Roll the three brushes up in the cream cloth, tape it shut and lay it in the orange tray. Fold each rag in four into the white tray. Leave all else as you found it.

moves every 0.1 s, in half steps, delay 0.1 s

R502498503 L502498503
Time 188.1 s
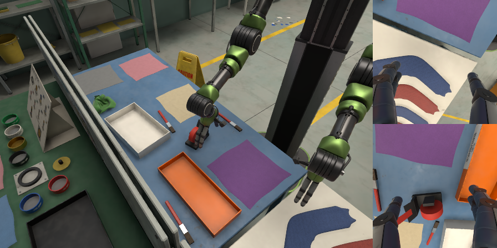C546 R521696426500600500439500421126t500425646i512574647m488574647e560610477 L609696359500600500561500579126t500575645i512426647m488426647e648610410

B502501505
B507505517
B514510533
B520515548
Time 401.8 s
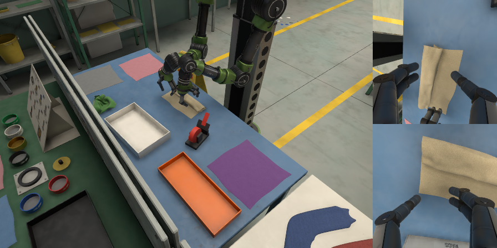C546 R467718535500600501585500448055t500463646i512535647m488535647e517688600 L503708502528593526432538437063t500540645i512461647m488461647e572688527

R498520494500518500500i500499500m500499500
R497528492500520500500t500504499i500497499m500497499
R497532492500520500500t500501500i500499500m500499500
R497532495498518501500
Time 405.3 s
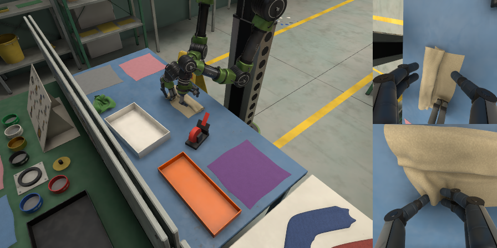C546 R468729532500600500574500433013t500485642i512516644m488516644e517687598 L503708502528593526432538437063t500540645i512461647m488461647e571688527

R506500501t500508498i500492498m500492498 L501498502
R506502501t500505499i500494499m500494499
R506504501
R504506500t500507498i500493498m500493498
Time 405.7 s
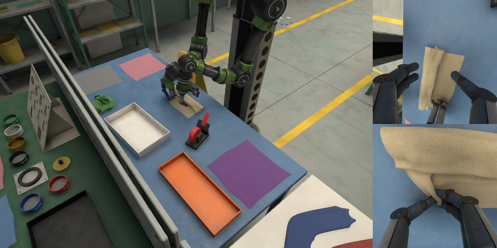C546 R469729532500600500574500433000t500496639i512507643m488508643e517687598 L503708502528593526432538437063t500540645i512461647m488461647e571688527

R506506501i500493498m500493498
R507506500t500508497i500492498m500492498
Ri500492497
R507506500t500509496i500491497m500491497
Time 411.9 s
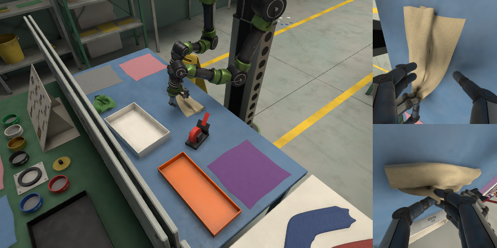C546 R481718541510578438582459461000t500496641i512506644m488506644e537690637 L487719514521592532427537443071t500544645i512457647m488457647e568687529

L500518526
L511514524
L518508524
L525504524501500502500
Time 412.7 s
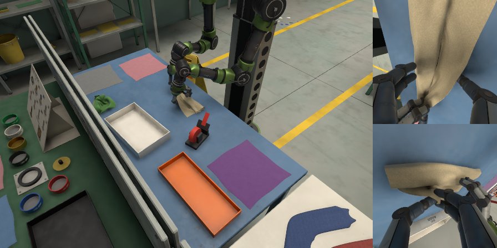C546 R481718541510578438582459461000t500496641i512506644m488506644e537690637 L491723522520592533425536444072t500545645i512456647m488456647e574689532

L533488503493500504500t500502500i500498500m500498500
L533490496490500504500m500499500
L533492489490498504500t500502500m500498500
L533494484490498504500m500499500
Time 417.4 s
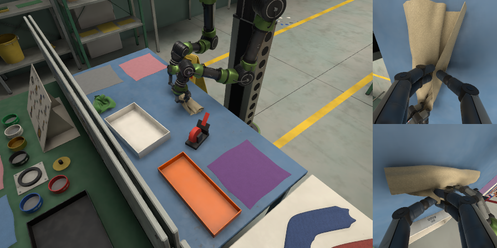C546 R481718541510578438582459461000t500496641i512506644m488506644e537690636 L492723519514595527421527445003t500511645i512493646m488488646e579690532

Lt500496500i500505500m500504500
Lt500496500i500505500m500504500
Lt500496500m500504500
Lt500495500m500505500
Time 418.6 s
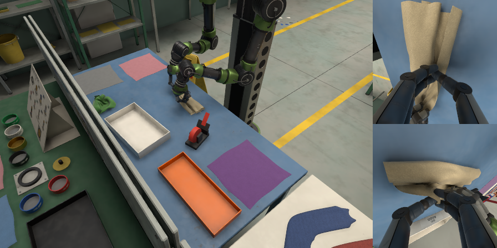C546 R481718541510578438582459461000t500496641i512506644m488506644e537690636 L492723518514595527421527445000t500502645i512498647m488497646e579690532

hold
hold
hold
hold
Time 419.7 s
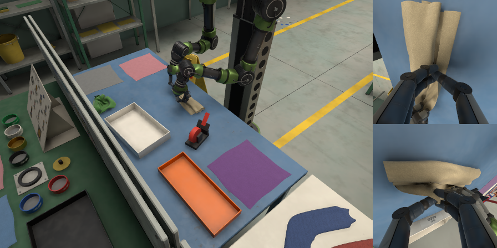C546 R481718541510578438582459461000t500496641i512506644m488506644e537690636 L492723518514595527421528445000t500502645i512498647m488497646e579690532

L496490498504500495500t500498498i500502498m500502499
L496488498506500494500t500511500i500490499m500491500
L496486498506500491500t500505501i500496500m500497501
L493486497508500490500t500512501i500488500m500489501
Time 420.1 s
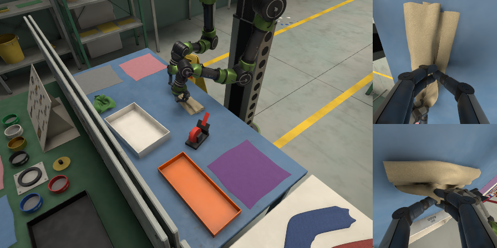C546 R481718541510578438582459461000t500496641i512506644m488506644e537690636 L491722518517594530422531446000t500506645i512495646m488494646e576689532

L491486496508500490500t500504500i500495500m500496500
L491488496509500487500t500510500i500490500m500490500
L490490495509500487500t500503500i500497500m500497500
L490492495510500486500t500508500i500492500m500491500
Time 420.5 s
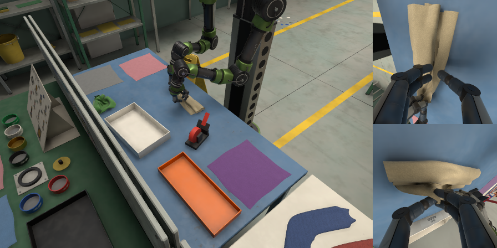C546 R481718541510578438582459461000t500496641i512506644m488506644e537690636 L490720518522592533424538447009t500514645i512487646m488488647e571688530

L487492494510500486500t500503500i500496500m500496500
L488494496512502485500t500507500i500492500m500492500
L486494497512502485500t500503500i500496500m500497500
L485498495512502485500t500507500i500493500m500494500
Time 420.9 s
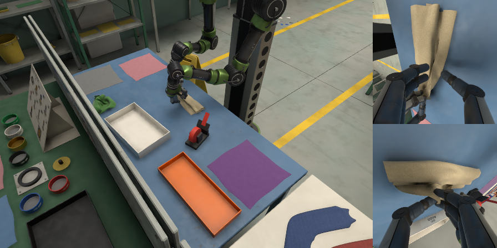C546 R481718541510578438582459461000t500496641i512506644m488506644e537690637 L488719517530587539427547450023t500520645i512481647m488481647e564686527

L482498495512500485500t500504500i500497500m500497500
L482502495512500485500t500507500i500494500m500493500
L482502495512500485500t500503500i500497500m500496500
L482504495510500486500t500505500i500495500m500494500
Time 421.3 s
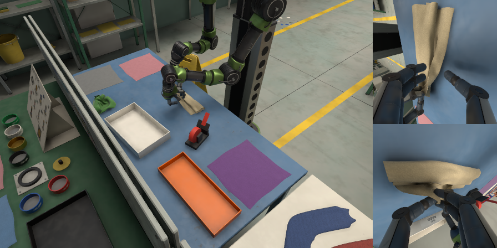C546 R481718541510578438582459461000t500496641i512506644m488506644e537690637 L485719516539580546432558455036t500528646i512474647m488474647e556682524

L485504495510500489500i500496500
L489504498508500490500t500503500
Li500498500
L497500499
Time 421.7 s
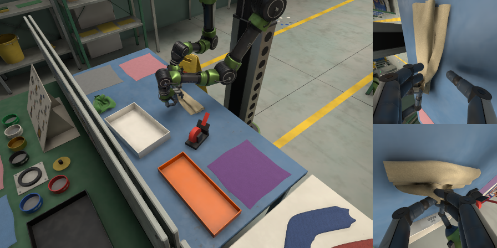C546 R481718541510578438582459461000t500496641i512506644m488506644e537690637 L482719515544574550437566459045t500531646i512470647m488470647e550679521

hold
L502498499500500500500
hold
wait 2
L502500503499500503500
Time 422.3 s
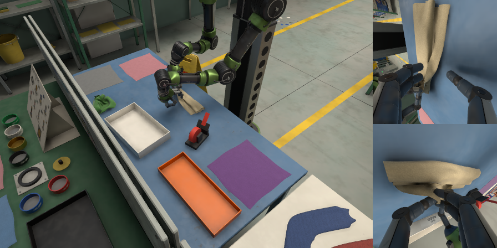C546 R481718541510578438582459461000t500496641i512506644m488506644e537690637 L482719515545573551437566459045t500532646i512469647m488469647e549678521

L504500507498500504500
L507500512495500510500
L510500515492500514500
L514502522488500519500
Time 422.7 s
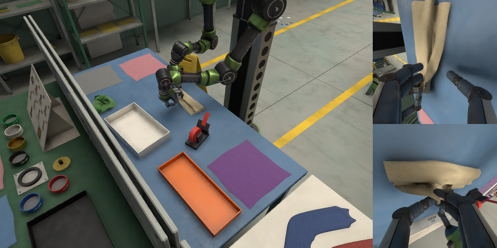C546 R481718541510578438582459461000t500496641i512506644m488506644e537690637 L482720516542576549435563458045t500532646i512469647m488469647e551679522

L516502525488500522500
L517504527486500523500
L519504526486500523500
L519504526486500523500
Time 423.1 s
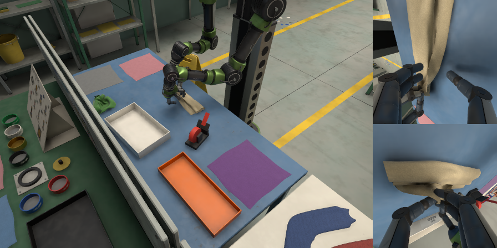C546 R481718541510578438582459461000t500496641i512506644m488506644e537690637 L484720520532584543428551454045t500532646i512469647m488469647e559684526

L518504524485498521500t500499500i500501500m500501500
L517504523487498520500
L515504519489498516500
L512504516490498514500t500495499i500504499m500504499
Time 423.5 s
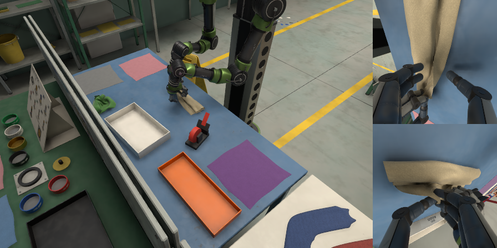C546 R481718541510578438582459461000t500496641i512506644m488506644e537690637 L487721524521591536422538449044t500531646i512470647m488470647e569688530

L509502511492500510500t500496500i500503500m500504500
L505502508495500508500t500496499m500503499
L502502503497500507500t500493498i500506499m500506499
L501504502t500499500i500501500m500501500
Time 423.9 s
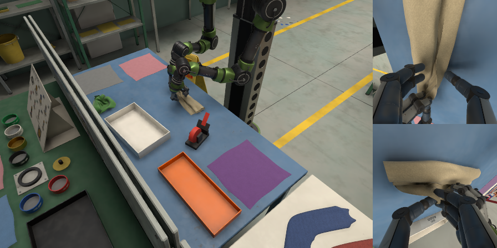C546 R481718541510578438582459461000t500496641i512506644m488506644e537690636 L488722525515594532421531448037t500527645i512473647m488474646e574689532

L500502500498500504500t500496500i500503500m500503500
L497500499t500500502i500502501
L497500499t500497501i500504501m500504501
L499502498498498501500t500496500i500505500m500504500
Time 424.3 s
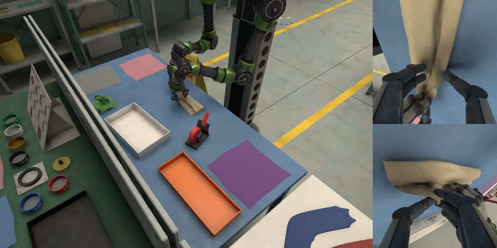C546 R481718541510578438582459461000t500496641i512506644m488506644e537690636 L487723525513594531420529447030t500524645i512476647m488477646e575689533

L499502498t500495500i500506500m500504500
L499502498498500501500t500495500i500506500m500505500
L496500498t500495500i500505500m500505500
L496500498t500495500i500506500
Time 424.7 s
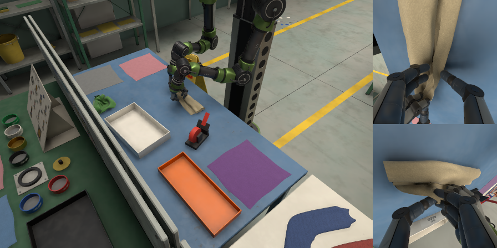C546 R481718541510578438582459461000t500496641i512506644m488506644e537690636 L487723525513594530420528447020t500518645i512482647m488481647e575689533

Lt500495500i500506500m500505500
L499502498t500495500m500505500
L499502498t500495500i500506500m500505500
L498502497t500495500i500506500m500505500
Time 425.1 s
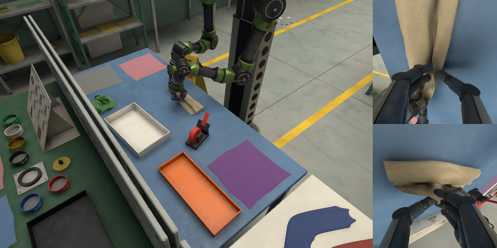C546 R481718541510578438582459461000t500496641i512506644m488506644e537690636 L486723525513595530420528447008t500513645i512488647m488487647e575689533

Lt500495500i500506500m500505500
Lt500495500i500506499m500505500
L500498500t500495500i500506500m500505500
Lt500495500i500506500m500505500
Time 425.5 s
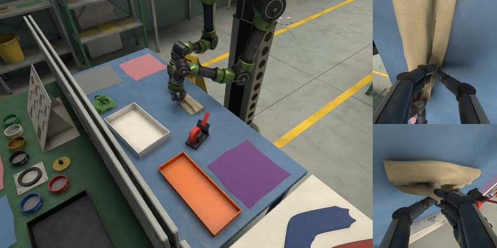C546 R481718541510578438582459461000t500496641i512506644m488506644e537690636 L485724524513595530420528447000t500507646i512494647m488492647e574689532

Lt500494500m500505500
Lt500496499m500506500
Lt500493497i500507497m500504498
Lt500487493i500513494m500509495
Lt500481490i500517492m500513493
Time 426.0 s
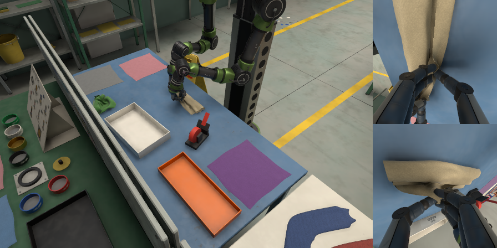C546 R481718541510578438582459461000t500496641i512506644m488506644e537690636 L485724524513595530420528447000t500507647i512495649m488495648e574689532

Lt500480489i500518491m500514493
hold
hold
hold
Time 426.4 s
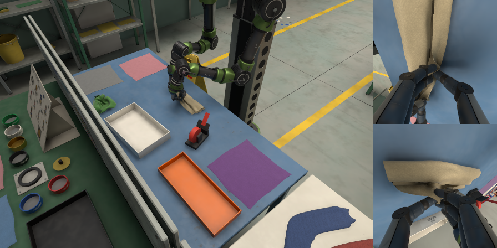C546 R481718541510578438582459461000t500496641i512506644m488506644e537690636 L485724524513595530420528447000t500505646i512495648m488496647e574689532

hold
hold
hold
hold
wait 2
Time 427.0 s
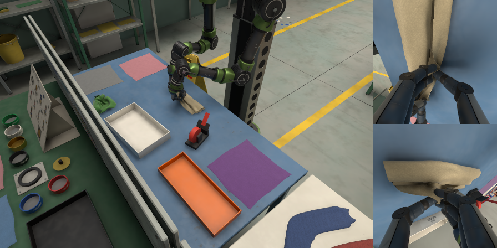C546 R481718541510578438582459461000t500496641i512506644m488506644e537690636 L485724524513595530420528447000t500505646i512495648m488496647e574689532

hold
hold
hold
hold
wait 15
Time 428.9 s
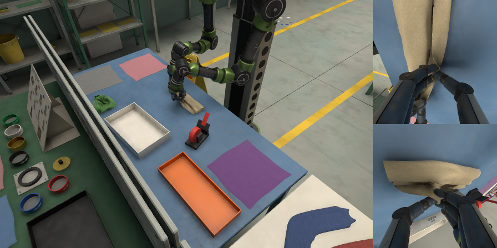C546 R481718541510578438582459461000t500496641i512506644m488506644e537690636 L485724524513595530420528447000t500505646i512495648m488496647e574689532

hold
hold
hold
hold
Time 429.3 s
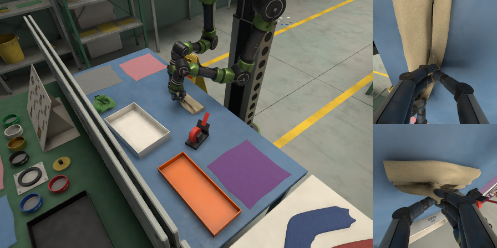C546 R481718541510578438582459461000t500496641i512506644m488506644e537690636 L485724524513595530420528447000t500505646i512495648m488496647e574689532

hold
hold
hold
hold
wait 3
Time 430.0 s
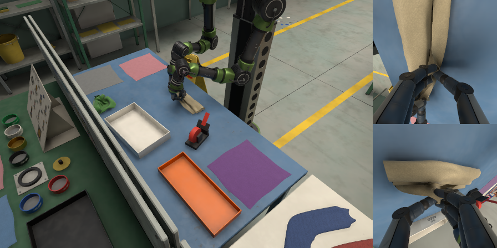C546 R481718541510578438582459461000t500496641i512506644m488506644e537690636 L485724524513595530420528447000t500505646i512495648m488496647e574689532

hold
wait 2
L503498501499498503500
L503496501
L504492500498498504500
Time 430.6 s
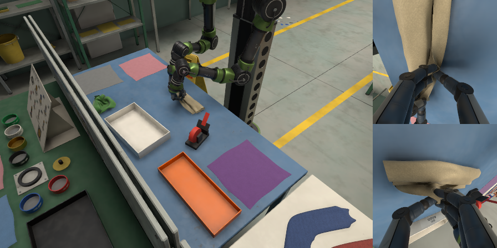C546 R481718541510578438582459461000t500496641i512506644m488506644e537690636 L485724524513595530420528447000t500505646i512495648m488496647e574689532

L506486501496498505500
L507482503494498509500
L508480502493498511500
L509480504492498514500
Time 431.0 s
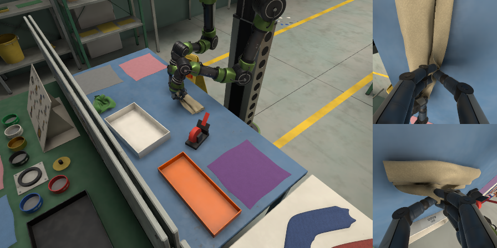C546 R481718541510578438582459461000t500496641i512506644m488506644e537690636 L486722524509596528420524445000t500505646i512495648m488496647e576689533

L512480504492496514500
L512480504492496517500
L515482505492496517500
L515482505494496516500
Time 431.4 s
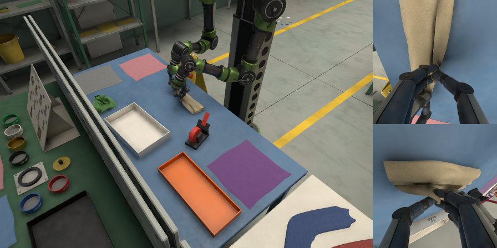C546 R481718541510578438582459461000t500496641i512506644m488506644e537690636 L487719524502597524419516443000t500505646i512495648m488496647e582690534

L513484506494496513500
L510488505495498510500
L507492503495498508500
L506496501
